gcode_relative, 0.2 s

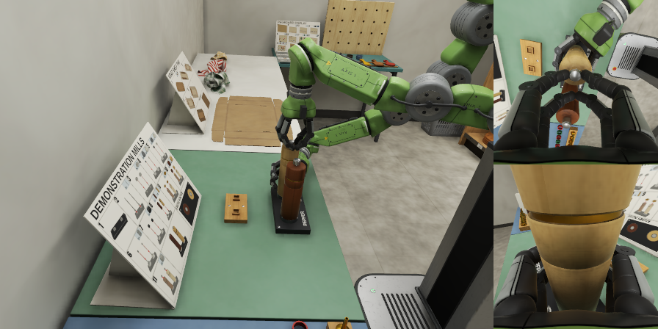R 631 -16 900, 48 87 -11, 88 -48 0, 24, tips 18 -20 146, 18 20 147, -18 20 147, -18 -20 147. L 608 -40 1025, 0 0 -100, -99 -14 0, 14, tips 19 14 146, 18 -16 146, -18 -6 143, -18 6 143. Base. Camera 787 821 1480, -4 -85 -52, -100 2 5

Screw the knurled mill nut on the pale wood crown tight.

T1 G91 G1 X0.0 Y0.0 Z0.0 A0.0 B0.0 C0.0 S24.2
T2 G91 G1 X7.7 Y-1.3 Z-0.4 A0.1 B-0.2 C-25.3 S0.0
